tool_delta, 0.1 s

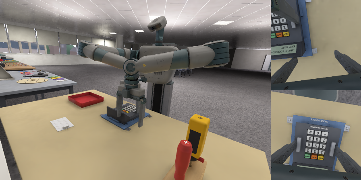R -24 324 734, 0 100 0, 77 0 -63, 128. L -15 311 562, -2 100 0, 79 1 -61, 128. Base. Camera 376, 1 27 96, 100 -5 0

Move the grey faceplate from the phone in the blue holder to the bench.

R501500499500500500500 L508500506498502504501
